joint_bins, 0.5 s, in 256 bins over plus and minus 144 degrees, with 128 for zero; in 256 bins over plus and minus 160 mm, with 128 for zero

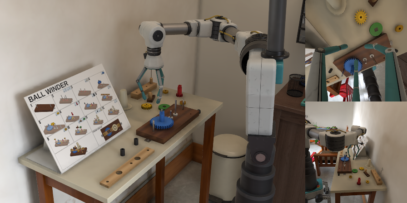R joints 87 66 -80 107 -91 95 31, 473 -284 105, -1 1 -100, -98 -18 1, 65, tips 0 -39 200, 33 19 200, -34 19 200. Torso joints 300. Base. Camera 64 1324 869, 23 -88 -43, -97 -25 1

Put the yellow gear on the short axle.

125 129 127 117 126 124 124 94 128 128 128 128 128 128 128 128 128 128 128 128 128
